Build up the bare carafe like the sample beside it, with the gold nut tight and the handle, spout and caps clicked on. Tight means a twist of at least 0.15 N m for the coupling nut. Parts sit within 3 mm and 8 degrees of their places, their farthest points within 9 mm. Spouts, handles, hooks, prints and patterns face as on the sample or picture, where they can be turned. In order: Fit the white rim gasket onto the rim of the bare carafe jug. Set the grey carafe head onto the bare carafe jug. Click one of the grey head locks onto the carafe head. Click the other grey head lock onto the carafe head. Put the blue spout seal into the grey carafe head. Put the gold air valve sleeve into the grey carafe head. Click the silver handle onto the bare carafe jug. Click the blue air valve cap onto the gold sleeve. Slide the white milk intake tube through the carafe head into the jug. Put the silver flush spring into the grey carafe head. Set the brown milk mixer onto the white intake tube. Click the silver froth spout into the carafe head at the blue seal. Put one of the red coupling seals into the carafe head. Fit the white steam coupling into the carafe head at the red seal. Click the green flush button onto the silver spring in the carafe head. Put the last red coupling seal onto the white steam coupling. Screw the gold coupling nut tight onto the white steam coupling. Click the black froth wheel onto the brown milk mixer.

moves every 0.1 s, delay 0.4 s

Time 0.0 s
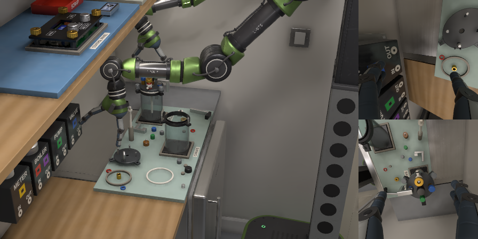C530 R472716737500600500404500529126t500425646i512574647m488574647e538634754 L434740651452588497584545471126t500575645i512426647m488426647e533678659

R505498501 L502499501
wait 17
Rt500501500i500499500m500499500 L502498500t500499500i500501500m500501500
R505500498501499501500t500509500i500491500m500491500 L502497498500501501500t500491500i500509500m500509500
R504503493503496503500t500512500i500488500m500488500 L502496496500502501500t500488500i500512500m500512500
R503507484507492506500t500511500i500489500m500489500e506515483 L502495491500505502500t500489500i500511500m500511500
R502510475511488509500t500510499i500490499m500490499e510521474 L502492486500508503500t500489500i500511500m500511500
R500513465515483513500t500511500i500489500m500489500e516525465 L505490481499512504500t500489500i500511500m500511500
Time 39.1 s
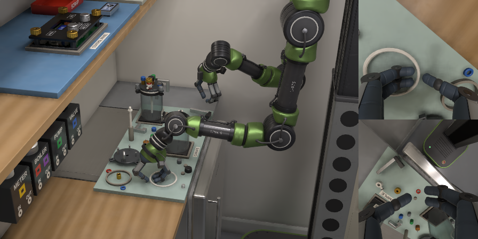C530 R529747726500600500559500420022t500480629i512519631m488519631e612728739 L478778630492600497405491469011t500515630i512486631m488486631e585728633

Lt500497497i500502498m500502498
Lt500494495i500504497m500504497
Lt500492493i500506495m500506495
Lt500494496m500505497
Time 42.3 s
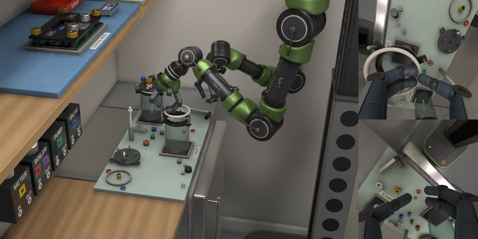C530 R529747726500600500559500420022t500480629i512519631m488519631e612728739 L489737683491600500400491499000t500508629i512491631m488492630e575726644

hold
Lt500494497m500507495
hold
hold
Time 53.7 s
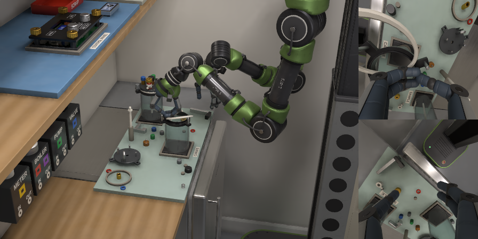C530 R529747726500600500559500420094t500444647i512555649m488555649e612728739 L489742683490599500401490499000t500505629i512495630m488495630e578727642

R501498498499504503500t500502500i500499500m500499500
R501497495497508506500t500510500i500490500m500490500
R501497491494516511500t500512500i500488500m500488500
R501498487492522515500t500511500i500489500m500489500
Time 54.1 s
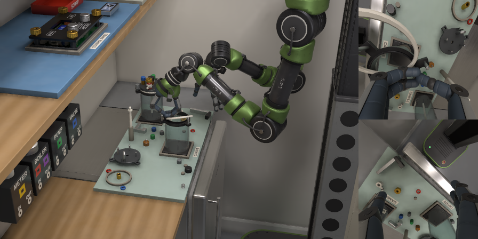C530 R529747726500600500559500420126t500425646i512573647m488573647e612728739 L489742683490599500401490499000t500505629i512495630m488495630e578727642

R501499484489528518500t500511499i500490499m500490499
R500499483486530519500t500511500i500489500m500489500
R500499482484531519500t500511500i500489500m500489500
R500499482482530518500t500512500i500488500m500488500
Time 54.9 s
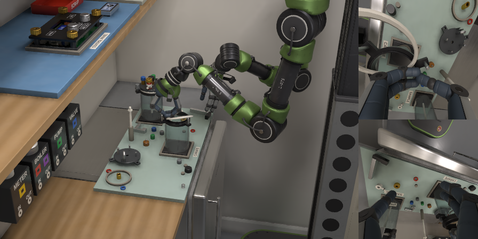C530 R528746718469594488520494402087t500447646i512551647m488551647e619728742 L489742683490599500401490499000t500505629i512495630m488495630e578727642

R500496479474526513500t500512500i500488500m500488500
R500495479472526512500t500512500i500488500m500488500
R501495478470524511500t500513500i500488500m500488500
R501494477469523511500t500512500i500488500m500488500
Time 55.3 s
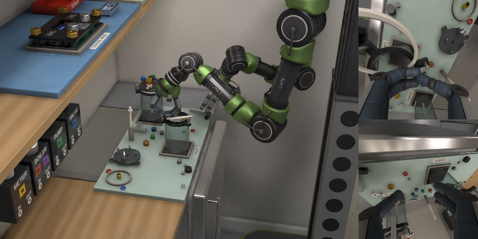C530 R528745712448583480491471405060t500461646i512538647m488538647e623728745 L489742683490599500401490499000t500505629i512495630m488495630e578727642

R501494477468521511500t500512496i500490497m500490497
R501494477467520510500t500503500i500497500m500497500
R501495477466518510500t500510497i500492498m500492498
R501495477465516509500t500521490i500483494m500483494
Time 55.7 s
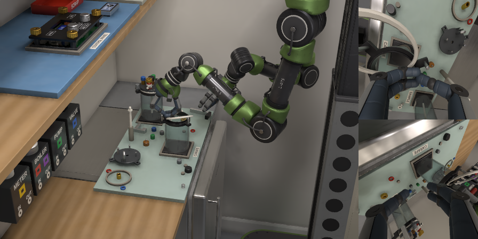C530 R527744704431568474472442424032t500475646i512524647m488524647e627727748 L489742683490599500401490499000t500505629i512495630m488495630e578727642

R502496478464514509500t500504499i500497499m500497499
R501496478463512509500t500492503i500504502m500504502
R501497478463510509500 L501499499
R500497478463508509500
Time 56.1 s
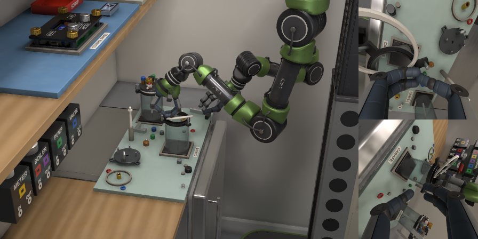C530 R527742697418548469467416457013t500485644i512516646m488516646e633726753 L489742683490599500401490499000t500505629i512495630m488495630e578727642

R499498478463506509500t500497501
R498498479465504509500
R496499482470503508500i500501500m500501500
R494499486477501506500
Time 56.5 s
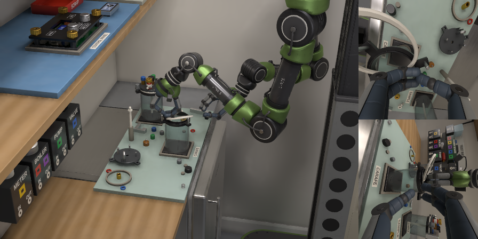C530 R526740689410527466472404499015t500483645i512515646m488515646e639724758 L489742683490599500401490499000t500505629i512495630m488495630e578727642

R491500489486500504500
R489499492
R490499494497500501500
R493499496
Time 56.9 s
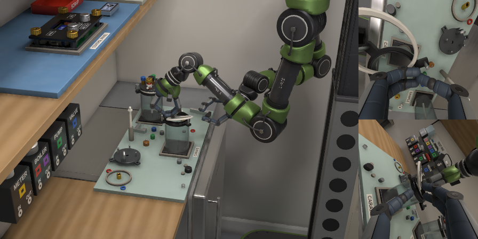C530 R525739683407505465481409536017t500482645i512517647m488517647e642722761 L489742683490599500401490499000t500505629i512495630m488495630e578727642

R496500498
hold
hold
hold
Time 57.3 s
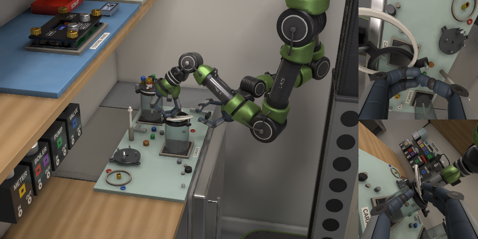C530 R522739680406500465484412544018t500482645i512517647m488517647e641723759 L489742683490599500401490499000t500505629i512495630m488495630e578727642

hold
hold
hold
hold
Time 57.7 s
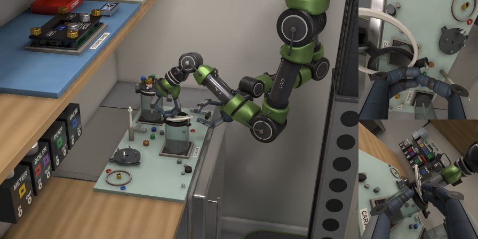C530 R521739680406500465484412545018t500482645i512517647m488517647e640724759 L489742683490599500401490499000t500505629i512495630m488495630e578727642

hold
R501499498
hold
hold
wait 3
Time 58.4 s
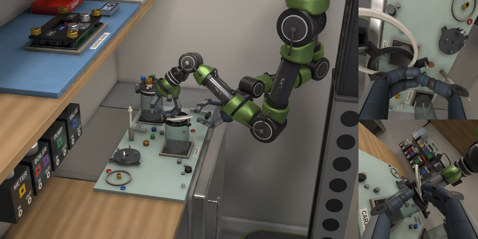C530 R521739680406500465484412545018t500482645i512517647m488517647e640724758 L489742683490599500401490499000t500505629i512495630m488495630e578727642

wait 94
R497500498503500501500
R494500496505500502500
R489500494506500502500
R487500494505500501500
R486500494
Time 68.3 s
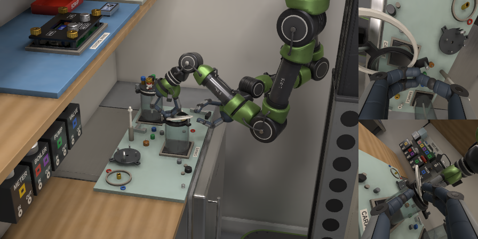C530 R521739680406500465484412545018t500482645i512517647m488517647e640724759 L489742683490599500401490499000t500505629i512495630m488495630e578727642

R487500495
R491500496
hold
hold
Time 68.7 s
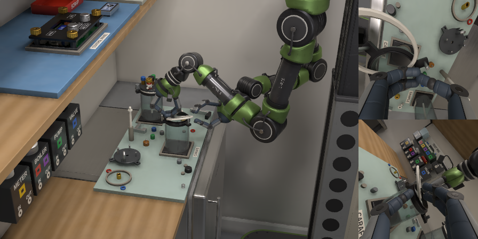C530 R518739678406500465485410540018t500482645i512517647m488517647e637725756 L489742683490599500401490499000t500505629i512495630m488495630e578727642

hold
hold
Rt500500501i500498500m500498500
Rt500504500i500495500m500495500
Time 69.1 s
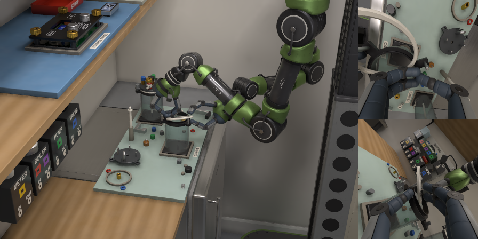C530 R514739677406500465485409539018t500482645i512517647m488517647e634726754 L489742683490599500401490499000t500505629i512495630m488495630e578727642

hold
Rt500505500i500495500m500495500
Rt500504500i500495500m500495500
Rt500504500i500495500m500495500
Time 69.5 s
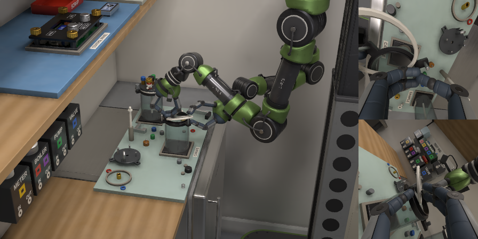C530 R514739677406500465485409539017t500483645i512517647m488517647e634726754 L489742683490599500401490499000t500505629i512495630m488495630e578727642

Rt500505500i500495500m500495500
Rt500502500i500495500m500500499 Lm500501500
Ri500498499m500497499
Rt500505498i500496498m500495498
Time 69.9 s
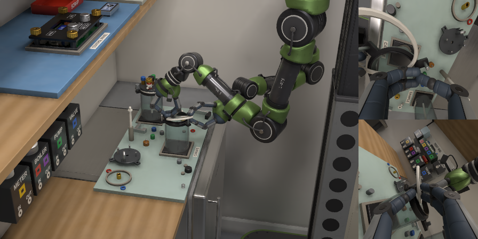C530 R514739677406500465485409539007t500488645i512511647m488512647e634726754 L489742683490599500401490499000t500505629i512495630m488495630e578727642

Rt500508496i500495497m500492497
Rm500493497
Ri500494497m500492497
hold
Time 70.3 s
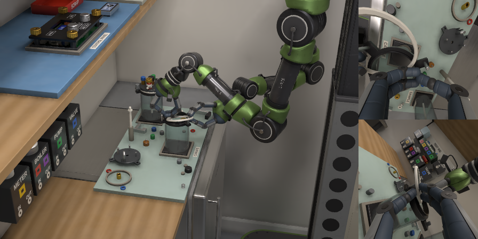C530 R514739677406500465485409539003t500489646i512508647m488510647e634726754 L489742683490599500401490499000t500505629i512495630m488495630e578727642

hold
Ri500494498
hold
hold
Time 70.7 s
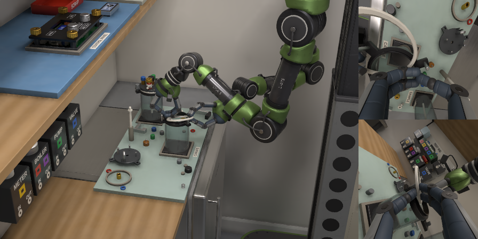C530 R514739677406500465485409539001t500491645i512508647m488509647e634726754 L489742683490600500401490499000t500505629i512495630m488496630e578727642

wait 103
L501493500t500500501i500499501m500499501
L501486500t500515512i500485512m500484512
L501480500t500545520i500454520m500453520
L501479499t500566514i500435514m500435514
L499481496t500555505i500441505
R501498500m500497499 L496483492500499499500t500533497m500469497
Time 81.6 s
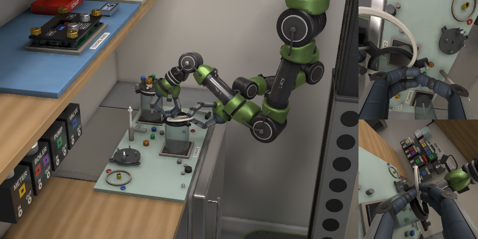C530 R514739677406500465485409539001t500490645i512508646m488509647e634726754 L489742683490600500400490499000t500505629i512495630m488495630e578727642

R501494501502500500500t500501500m500499500 L492487487500497499500i500488497
R500491502504500499500i500499500 L490490484500496498500
R499491505507500498500 L488493482500496498500
R498492507509500497500 L488495482500496498500
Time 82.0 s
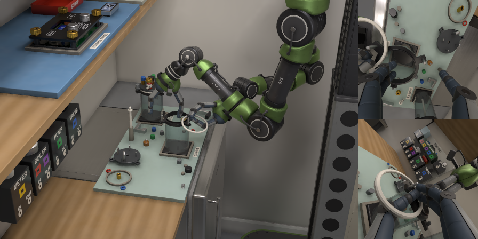C530 R514739677406500465485409539000t500495643i512504645m488504645e634726754 L489736682490599500401490499107t500562649i512438649m488438649e575726644

R497494508510500497500t500503499i500498499m500498499 L488496482500496498500
R497495508511500497500i500497499 L487497482501496499500
R497496508511499497500m500497499 L487498482501496499500
R498496508511499497500 L486500482500496499500
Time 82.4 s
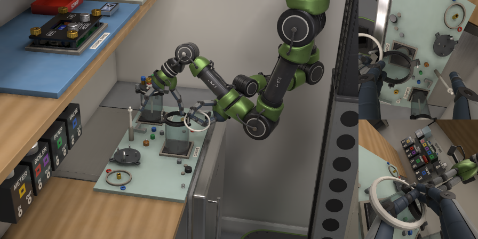C530 R514738677407502465484408536000t500494643i512504645m488504645e633726753 L486732679491600500400491496126t500574646i512426646m488427647e571725644

R498496508511499497500t500503499 L486502483500496499500
R498497508510499497500i500497499 L485504484500496499500
R498497508510499497500m500497499 L485505485500496499500
R498497507509499497500 L484507486500496499500
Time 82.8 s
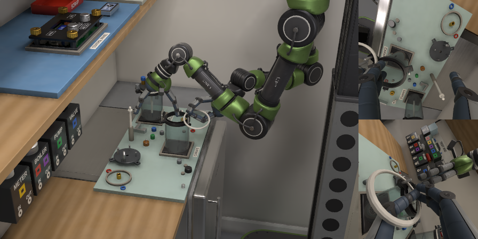C530 R513736680407510465481405524000t500495643i512504646m488504645e632726752 L481731672494600500401494491126t500575646i512426646m488427647e568724644

R498498507510499497500t500503499m500497499 L484509487500495499500
R498498507509499497500 L484510490500495499500
R499498505507499498500 L489507493
Rt500504499i500496499
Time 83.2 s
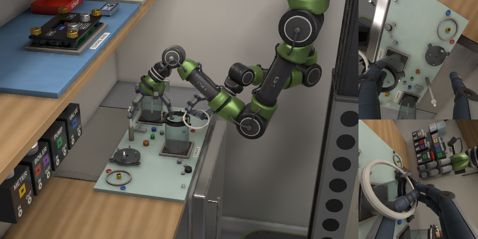C530 R512735683408517465477403513000t500495643i512504646m488504645e630727750 L476732667495600500401495487126t500575646i512426646m488427647e565723643

hold
Rt500503499i500497499
Rt500500501i500499499m500499500 Lt500499500i500502500m500501500
Rt500500501 L504497501501501500500t500491500i500505500m500504500
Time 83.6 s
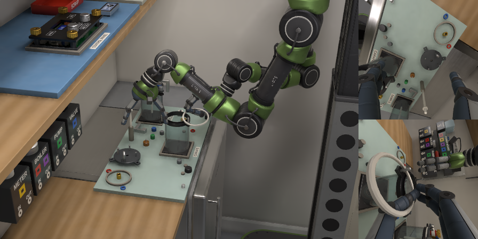C530 R511735685409523466474403503000t500495644i512504646m488503645e628727748 L471735663497600500402497482126t500575646i512426646m488427647e562723643

Rt500501500 L509494502501502500500i500505500
L521490505503505499500t500496499i500505500m500504499
L534488509505508498500t500497499i500505500m500504499
L547487513507511498500i500504500m500504500
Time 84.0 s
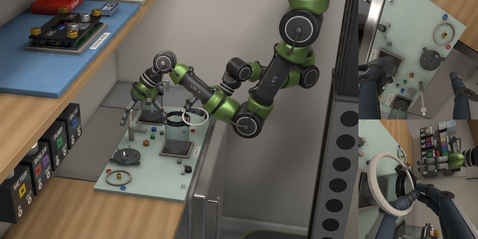C530 R511735685409524466474403501000t500495644i512504646m488504646e628727748 L471736663497600500402497481126t500574646i512427646m488427647e562722643

L556488516509514498500t500497500i500501500m500501500
L562490518510515498500t500499500i500501500m500502500
L564492518510516499500
L563495517510515499500t500501500
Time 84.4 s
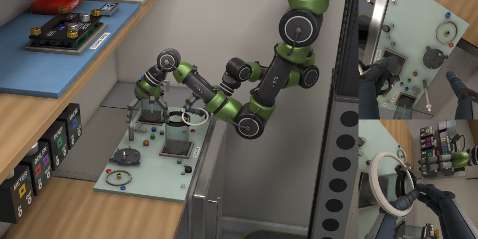C530 R511735685409524466474403501000t500495645i512504646m488504646e628727748 L476734664497600503401498486117t500567646i512434647m488433647e564723642

L559498515509515500500
L551500512508513500500
L543501509507510500500
L531502506505507500500
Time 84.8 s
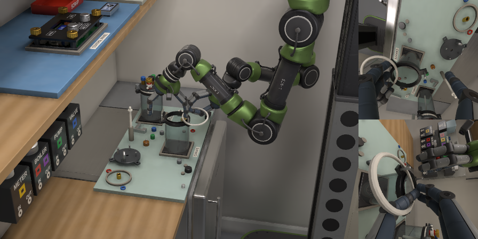C530 R511735685409524466474403501000t500495645i512504646m488504646e628727748 L494730670500599513400500501112t500564645i512436647m488436647e576727639

L520504504504504500500
L510504503
L505503502501501500500
L503502501
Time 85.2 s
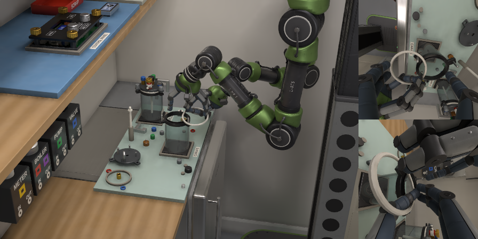C530 R511735685409524466474403501000t500495645i512504646m488504646e628727748 L512730675502598522401498516112t500565645i512436647m488436647e591728634

L502501500500501500500
hold
hold
hold
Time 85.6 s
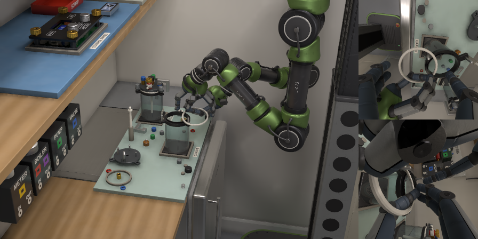C530 R511735685409524466474403501000t500495645i512504646m488504646e628727748 L516731676503597525402498520112t500565645i512436647m488436647e596729631

hold
hold
L501505502499500500500
L500510504498500500500
L500515506497500500500
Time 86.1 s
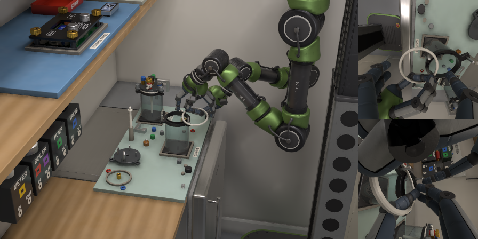C530 R511735685409524466474403501000t500495645i512504646m488504646e628727748 L517731676503597525402498521112t500565645i512436647m488436647e596728631

L500516506
L501515505
L501513503
L502509502
hold
